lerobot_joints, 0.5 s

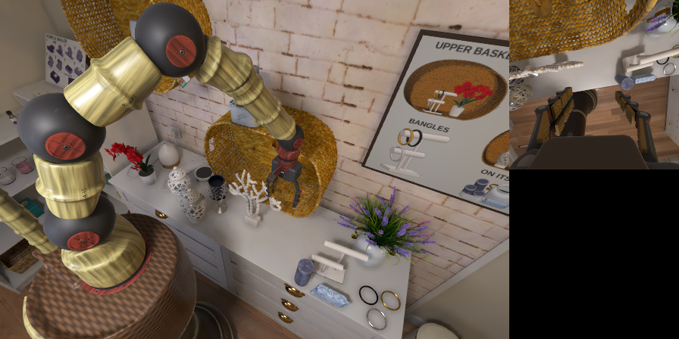R joints 32 18 35 90 -2 38 -20, 506 -300 402, -2 -2 -100, -17 -99 2, 88. Torso joints 537. Base. Camera -52 -469 1113, 63 33 -70, 46 -89 0
{"j1.pos": 31.8, "j2.pos": 18.0, "j3.pos": 34.5, "j4.pos": 89.7, "j5.pos": -2.1, "j6.pos": 37.9, "j7.pos": -20.5, "grip.pos": 67, "t1.pos": 536.6, "forward.pos": 0.0, "left.pos": 0.0, "turn_left.pos": 0.0}

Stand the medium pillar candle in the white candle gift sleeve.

{"j1.pos": 40.6, "j2.pos": 28.0, "j3.pos": 37.7, "j4.pos": 84.2, "j5.pos": -1.3, "j6.pos": 29.8, "j7.pos": -13.3, "grip.pos": 67, "t1.pos": 536.6, "forward.pos": 0.0, "left.pos": 0.2, "turn_left.pos": 0.0}
